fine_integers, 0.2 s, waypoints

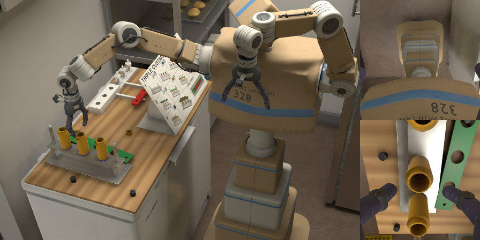R 353 -646 213, 0 0 -100, -100 6 0, 54, tips 0 -36 146, 0 35 147. L 284 -10 434, 0 0 -100, 0 -100 0, 126, tips 0 75 146, 0 -74 147. Base. Camera 1533 294 1390, -72 -31 -63, -36 93 -5
35261,-64609,21312,21520,-22877,31,5407,0,-3587,14593,0,3481,14673,28444,-981,43428,-31382,0,49,12610,0,7456,14601,0,-7405,14655,0,0,0

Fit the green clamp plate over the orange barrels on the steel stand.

32022,-64757,22126,21197,-23279,180,6112,0,-3928,14589,0,3872,14668,28375,-951,43447,-31395,-2,50,12610,0,7456,14601,0,-7405,14655,-1,-1,2
